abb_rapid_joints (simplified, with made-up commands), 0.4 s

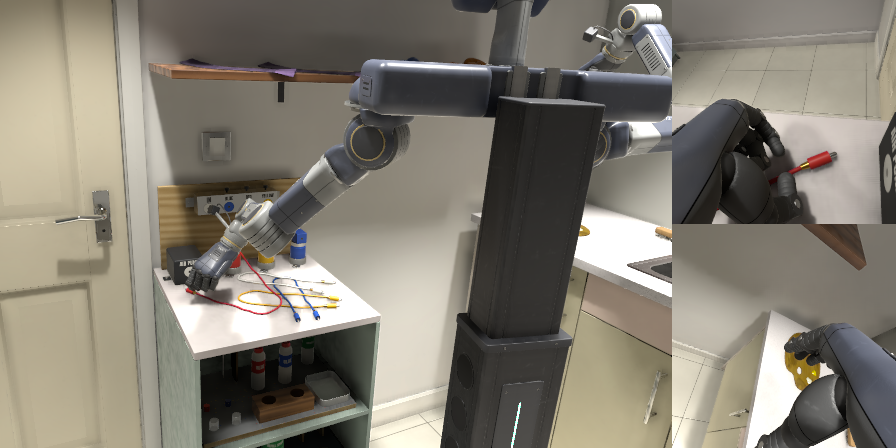R joints 93 101 -42 90 100 -100 7, 372 -438 538, 0 0 -100, 100 0 0, 96, tips 15 -12 123, 21 106 124, 4 106 125, -13 107 122, -28 104 102. L joints 54 47 -71 51 9 -88 145, 475 535 26, 28 22 -93, 72 -69 6, 9, tips 17 -30 106, 18 -64 108, 6 -44 74, -10 -41 66, -21 -39 59. Torso joints 709. Base. Camera -857 519 640, 92 -24 -31, -23 -97 6
T_ROB_R: MoveAbsJ [92.5,100.7,-41.9,90.3,100.3,-100.2,6.7], v10, fine, tool0;
T_ROB_R: g_MoveTo 96.0;
T_ROB_R: Set_thumb [15.0,-12.0,123.1];
T_ROB_R: Set_index [21.1,105.6,124.2];
T_ROB_R: Set_middle [3.9,106.3,125.3];
T_ROB_R: Set_ring [-12.5,106.7,121.6];
T_ROB_R: Set_little [-28.1,104.4,102.2];
T_ROB_L: MoveAbsJ [53.6,47.1,-71.3,51.3,8.5,-88.2,145.1], v10, fine, tool0;
T_ROB_L: g_MoveTo 8.5;
T_ROB_L: Set_thumb [17.0,-30.2,105.8];
T_ROB_L: Set_index [17.8,-63.9,108.2];
T_ROB_L: Set_middle [6.4,-43.7,73.8];
T_ROB_L: Set_ring [-9.9,-40.7,65.6];
T_ROB_L: Set_little [-21.0,-39.4,59.0];
Set_torso [709.3];
Set_base [0.0,0.0,0.0];

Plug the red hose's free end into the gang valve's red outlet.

T_ROB_R: MoveAbsJ [92.6,100.7,-41.9,90.4,100.3,-100.2,6.6], v10, fine, tool0;
T_ROB_L: MoveAbsJ [45.9,50.1,-68.4,35.4,10.6,-79.0,143.7], v200, fine, tool0;
T_ROB_L: g_MoveTo 8.8;
T_ROB_L: Set_thumb [17.0,-30.3,105.6];
T_ROB_L: Set_index [17.9,-63.7,108.2];
T_ROB_L: Set_middle [6.4,-43.9,74.3];
T_ROB_L: Set_ring [-9.9,-40.6,64.7];
T_ROB_L: Set_little [-21.5,-39.4,58.4];
